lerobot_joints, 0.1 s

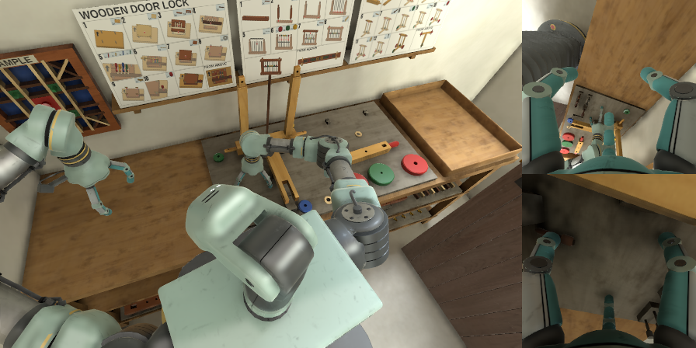R joints 58 35 -78 83 91 -95 -79, 528 -227 839, 3 -2 -100, -91 42 -4, 142, tips 0 -82 147, 71 41 146, -72 41 146. L joints 104 45 -90 106 -119 119 66, 473 228 1169, 0 0 -100, 71 70 0, 100, tips 0 58 147, 50 -29 147, -50 -29 147. Torso joints 476. Base. Camera -26 47 1780, 49 -28 -83, -47 -88 2
{"right_j1.pos": 58.2, "right_j2.pos": 35.1, "right_j3.pos": -78.4, "right_j4.pos": 82.7, "right_j5.pos": 91.4, "right_j6.pos": -94.7, "right_j7.pos": -79.2, "right_grip.pos": 100, "right_thumb_x.pos": 0.0, "right_thumb_y.pos": -81.8, "right_thumb_z.pos": 146.6, "right_index_x.pos": 71.1, "right_index_y.pos": 41.0, "right_index_z.pos": 146.4, "right_middle_x.pos": -71.5, "right_middle_y.pos": 41.4, "right_middle_z.pos": 146.4, "left_j1.pos": 103.9, "left_j2.pos": 45.3, "left_j3.pos": -90.0, "left_j4.pos": 106.1, "left_j5.pos": -118.6, "left_j6.pos": 119.4, "left_j7.pos": 65.8, "left_grip.pos": 70, "left_thumb_x.pos": 0.0, "left_thumb_y.pos": 58.4, "left_thumb_z.pos": 146.6, "left_index_x.pos": 50.2, "left_index_y.pos": -28.8, "left_index_z.pos": 147.0, "left_middle_x.pos": -50.2, "left_middle_y.pos": -28.7, "left_middle_z.pos": 147.0, "t1.pos": 476.5, "forward.pos": 0.0, "left.pos": 0.0, "turn_left.pos": 0.0}

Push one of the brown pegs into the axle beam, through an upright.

{"right_j1.pos": 57.8, "right_j2.pos": 36.0, "right_j3.pos": -78.9, "right_j4.pos": 85.5, "right_j5.pos": 91.4, "right_j6.pos": -95.1, "right_j7.pos": -77.2, "right_grip.pos": 100, "right_thumb_x.pos": 0.0, "right_thumb_y.pos": -79.9, "right_thumb_z.pos": 147.4, "right_index_x.pos": 71.0, "right_index_y.pos": 40.8, "right_index_z.pos": 146.5, "right_middle_x.pos": -71.7, "right_middle_y.pos": 41.6, "right_middle_z.pos": 146.2, "left_j1.pos": 103.9, "left_j2.pos": 45.3, "left_j3.pos": -90.0, "left_j4.pos": 106.1, "left_j5.pos": -118.6, "left_j6.pos": 119.5, "left_j7.pos": 65.8, "left_grip.pos": 71, "left_thumb_x.pos": 0.0, "left_thumb_y.pos": 58.9, "left_thumb_z.pos": 146.6, "left_index_x.pos": 50.5, "left_index_y.pos": -28.9, "left_index_z.pos": 147.0, "left_middle_x.pos": -50.5, "left_middle_y.pos": -28.9, "left_middle_z.pos": 147.0, "t1.pos": 476.4, "forward.pos": 0.0, "left.pos": 0.0, "turn_left.pos": 0.0}
